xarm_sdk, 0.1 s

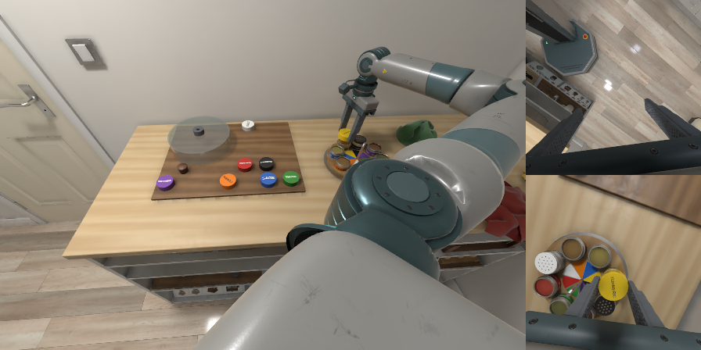R 256 -764 88, 0 0 -100, 80 -59 0, 56. L 379 422 273, 0 0 -100, 0 100 0, 128. Base. Head -51 49. Camera 101 -62 573, 42 -51 -75, -77 -64 0
right.set_servo_cartesian([256.3, -764.2, 88.3, -179.7, 0.0, 53.6])
right.set_gripper_position(375)
left.set_servo_cartesian([378.8, 422.1, 272.6, -180.0, -0.1, -179.9])
left.set_gripper_position(850)
base.move(0.0, 0.0, 0.0)
head.move(-50.5, 48.6)

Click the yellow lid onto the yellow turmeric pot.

right.set_servo_cartesian([254.1, -766.3, 87.8, -179.7, 0.2, 53.8])
right.set_gripper_position(308)
left.set_servo_cartesian([378.7, 422.2, 272.6, -180.0, 0.0, -179.9])
